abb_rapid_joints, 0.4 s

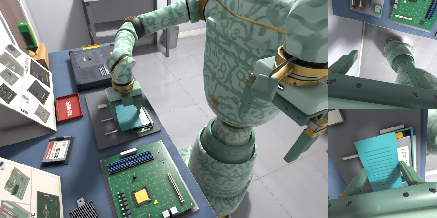R joints 83 20 -82 91 -143 113 123, 498 -58 51, 0 0 -100, -100 0 0, 77. L joints 22 134 4 129 162 -91 57, 323 340 304, 0 0 -100, 0 -100 0, 110. Torso joints 280. Base. Camera 602 496 588, -30 -67 -68, -92 40 2
T_ROB_R: MoveAbsJ [82.9,19.7,-81.7,91.5,-143.4,113.3,123.0], vmax, fine, tool0;
T_ROB_R: g_MoveTo 76.8;
T_ROB_L: MoveAbsJ [21.5,134.4,3.8,128.6,162.3,-91.3,56.8], vmax, fine, tool0;
T_ROB_L: g_MoveTo 110.0;
Set_torso [279.6];
Set_base [0.0,0.0,0.0];

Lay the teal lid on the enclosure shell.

T_ROB_R: MoveAbsJ [82.7,19.9,-81.7,92.6,-143.4,113.7,123.6], vmax, fine, tool0;
T_ROB_R: g_MoveTo 67.5;
T_ROB_L: MoveAbsJ [21.6,134.4,3.8,128.6,162.3,-91.3,56.9], vmax, fine, tool0;
Set_base [0.0,0.1,0.0];
